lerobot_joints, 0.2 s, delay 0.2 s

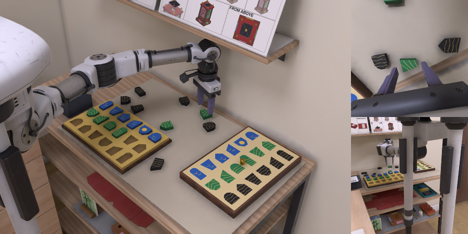R joints -12 83 84 54 -81 -91 -12, 889 -175 852, 0 0 -100, 49 87 0, 56. Torso joints 639. Base. Camera -192 -720 1722, 68 42 -61, 53 -85 1
{"j1.pos": -11.7, "j2.pos": 82.8, "j3.pos": 84.0, "j4.pos": 53.9, "j5.pos": -80.7, "j6.pos": -90.6, "j7.pos": -12.1, "grip.pos": 51, "t1.pos": 638.6, "forward.pos": 0.0, "left.pos": 0.0, "turn_left.pos": 0.0}

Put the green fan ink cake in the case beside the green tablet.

{"j1.pos": -11.2, "j2.pos": 81.3, "j3.pos": 84.4, "j4.pos": 52.8, "j5.pos": -79.6, "j6.pos": -89.1, "j7.pos": -11.4, "grip.pos": 51, "t1.pos": 638.6, "forward.pos": -0.2, "left.pos": 0.0, "turn_left.pos": 0.0}
